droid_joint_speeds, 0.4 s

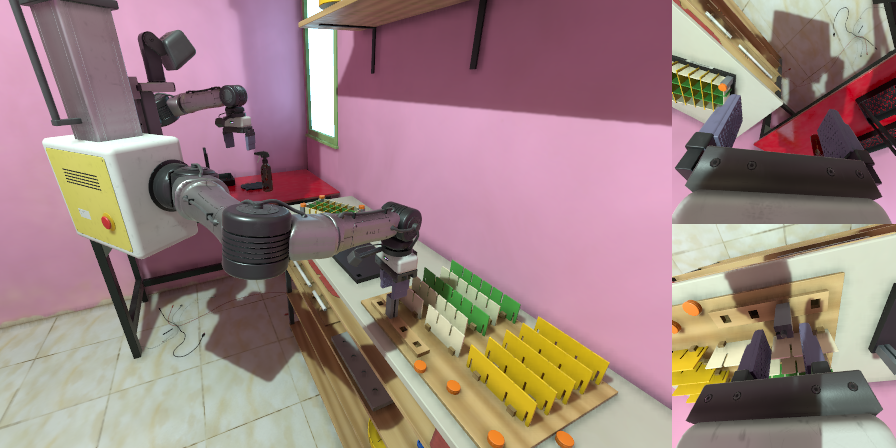R joints 82 121 -93 102 92 -79 19, 171 -704 106, 1 0 -100, 61 79 1, 38. L joints 113 19 -86 99 113 -97 82, 449 12 336, 0 0 -100, 0 100 0, 94. Torso joints 217. Base. Camera -442 -883 557, 80 44 -41, 48 -88 -1

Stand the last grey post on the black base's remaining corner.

[0.06, -0.03, -0.22, -0.02, -0.08, 0.17, 0.00, 0.60, 0.00, 0.00, 0.00, -0.01, 0.00, 0.00, 0.00, 0.00, -0.002, 0.000, 0.000, 0.000]
